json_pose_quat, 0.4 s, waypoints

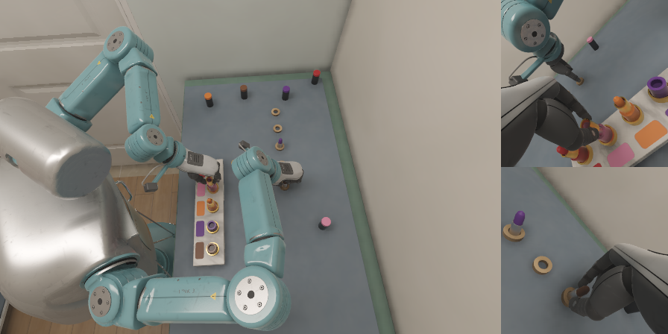R 600 -187 42, 0 0 -100, 94 -35 0, 9, tips 15 29 124, 16 63 125, 6 43 74. L 408 -80 96, 1 0 -100, -86 50 -1, 5, tips 15 -33 124, 16 -61 125, 7 -45 63. Base. Camera 357 -404 799, 22 38 -90, 83 -55 -3
{"right": {"position": [0.600, -0.187, 0.042], "rotation": [0.001, -0.821, -0.571, 0.000], "gripper": 0.009, "thumb": [0.015, 0.029, 0.124], "index": [0.016, 0.063, 0.125], "middle": [0.006, 0.043, 0.074]}, "left": {"position": [0.408, -0.080, 0.096], "rotation": [0.006, -0.498, 0.867, -0.003], "gripper": 0.005, "thumb": [0.015, -0.033, 0.124], "index": [0.016, -0.061, 0.125], "middle": [0.007, -0.045, 0.063]}, "base": [0.000, 0.000, 0.000]}

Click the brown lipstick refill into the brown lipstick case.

{"right": {"gripper": 0.012, "index": [0.015, 0.065, 0.125], "middle": [0.006, 0.044, 0.074]}, "left": {"position": [0.409, -0.079, 0.094], "gripper": 0.000, "thumb": [0.017, -0.048, 0.119], "index": [0.018, -0.046, 0.120], "middle": [0.007, -0.044, 0.063]}}
